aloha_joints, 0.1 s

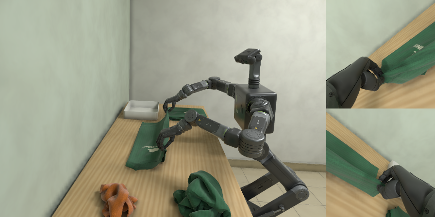R joints 97 69 -97 115 -131 55 -119, 533 -305 116, 18 0 -98, 98 0 18, 1, tips 16 45 121, 21 62 125, 4 61 124, -12 57 122, -28 58 109. L joints 69 67 -64 114 47 -64 51, 537 307 115, 17 0 -98, -98 0 -17, 1, tips 15 -44 122, 18 -60 125, 4 -60 125, -12 -55 122, -28 -56 109. Torso joints 239. Base. Camera 515 1469 678, 3 -96 -29, -100 -5 5
[1.210, 1.168, -1.112, 1.992, 0.816, -1.111, 0.894, 0.01, 0.015, -0.044, 0.122, 0.018, -0.060, 0.125, 0.004, -0.060, 0.125, -0.012, -0.055, 0.122, -0.028, -0.056, 0.109, 1.695, 1.208, -1.696, 2.009, -2.295, 0.964, -2.086, 0.01, 0.016, 0.045, 0.121, 0.021, 0.062, 0.125, 0.004, 0.061, 0.124, -0.012, 0.057, 0.122, -0.028, 0.058, 0.109, 0.239, 0.000, 0.000, 0.000]

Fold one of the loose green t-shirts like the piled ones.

[1.159, 1.206, -1.130, 2.044, 0.760, -1.076, 0.949, 0.00, 0.020, -0.072, 0.105, 0.020, -0.039, 0.117, 0.005, -0.049, 0.120, -0.012, -0.054, 0.122, -0.027, -0.057, 0.109, 1.679, 1.244, -1.744, 2.065, -2.370, 0.940, -2.020, 0.00, 0.020, 0.073, 0.105, 0.020, 0.041, 0.117, 0.005, 0.052, 0.121, -0.012, 0.056, 0.122, -0.028, 0.058, 0.109, 0.239, 0.000, 0.000, 0.000]
